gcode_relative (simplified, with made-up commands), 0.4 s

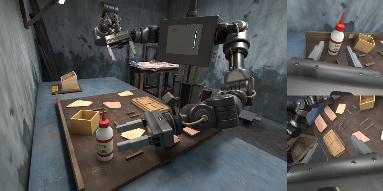R 524 -104 247, 20 64 -74, 72 -61 -33, 90. L 784 159 70, 75 -62 -23, -64 -77 0, 62. Base. Camera 990 380 292, -75 -57 -33, -62 78 5

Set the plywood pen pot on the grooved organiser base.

T2 G91 G1 X27.6 Y-24.0 Z-8.1
